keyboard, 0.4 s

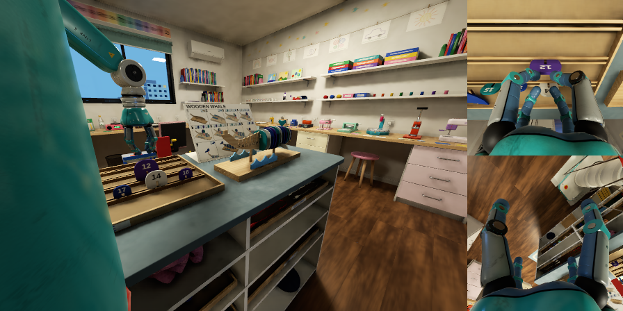R 353 -90 -64, 0 100 0, -62 0 78, 126, tips 0 -73 123, 72 0 123, 0 72 123, -72 0 123. L -288 128 477, 1 100 0, 11 0 99, 25, tips 0 19 123, 19 0 123, 0 -19 123, -20 0 123. Base. Head 52 17. Camera 1089, 0 30 95, 100 0 0

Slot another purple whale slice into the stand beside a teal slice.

L> d1 f29 w1 x9 thumb 0 -3 -1 index -6 0 -1 middle 0 4 -1 ring 5 0 -1
